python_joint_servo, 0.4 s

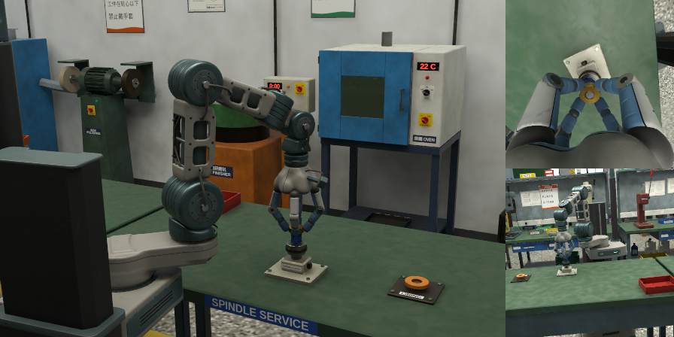R joints 54 -16 -3 125 0 58 -141, 381 -307 131, 0 0 -100, -23 97 0, 32, tips 0 -25 156, 25 0 157, 0 26 157, -25 0 156. Torso joints 559. Base. Camera -1013 -762 678, 89 37 -26, 37 -93 -2
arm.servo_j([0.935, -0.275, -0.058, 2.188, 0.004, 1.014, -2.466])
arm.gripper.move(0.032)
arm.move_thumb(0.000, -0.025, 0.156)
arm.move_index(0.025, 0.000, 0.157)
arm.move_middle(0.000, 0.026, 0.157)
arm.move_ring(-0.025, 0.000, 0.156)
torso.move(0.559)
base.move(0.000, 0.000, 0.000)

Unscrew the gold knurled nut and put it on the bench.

arm.servo_j([0.927, -0.263, -0.060, 2.187, 0.004, 1.018, -2.422])
arm.gripper.move(0.037)
arm.move_thumb(0.000, -0.028, 0.157)
arm.move_index(0.029, 0.000, 0.157)
arm.move_middle(0.000, 0.029, 0.157)
arm.move_ring(-0.029, 0.000, 0.157)
